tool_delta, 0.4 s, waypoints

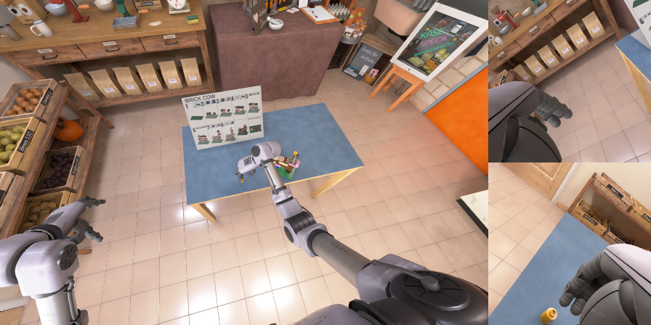R 9 780 336, -1 100 0, -98 -1 -17, 26, tips 15 26 124, 22 67 125, 5 67 126, -11 40 66, -27 37 59. L -457 535 80, 0 100 0, 39 0 -92, 96, tips 15 12 123, 26 -105 124, 5 -106 125, -16 -106 122, -40 -102 103. Base. Head -23 62. Camera 842, 0 88 47, 100 0 0

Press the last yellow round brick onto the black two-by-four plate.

R503519510500500492501t500500500i500501500m500500500r500500500l500501499 L501500500500500500500 B500500500 E501500
